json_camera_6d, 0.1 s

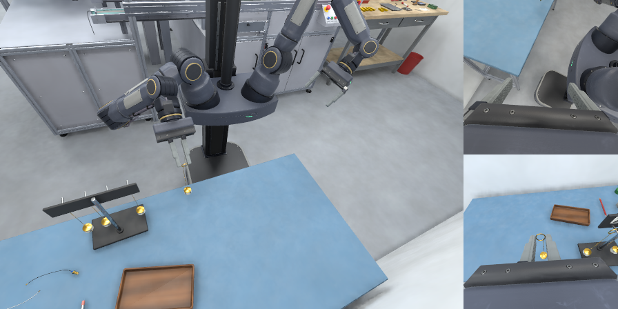R -141 21 619, 27 96 0, -91 26 -33, 19. L 355 -247 869, -67 67 31, -59 -74 33, 110. Camera 724, 10 -62 -77
{"right": {"position": [-0.141, 0.021, 0.619], "rotation": [0.315, -0.085, -0.945, -0.910, 0.257, -0.326], "gripper": 0.019}, "left": {"position": [0.355, -0.247, 0.869], "rotation": [-0.455, -0.042, -0.890, -0.587, -0.737, 0.335], "gripper": 0.110}}

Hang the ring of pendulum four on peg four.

{"right": {"position": [-0.201, 0.021, 0.617], "rotation": [0.316, -0.084, -0.945, -0.910, 0.254, -0.327], "gripper": 0.011}, "left": {"position": [0.355, -0.247, 0.869], "rotation": [-0.455, -0.043, -0.889, -0.587, -0.737, 0.336], "gripper": 0.110}}
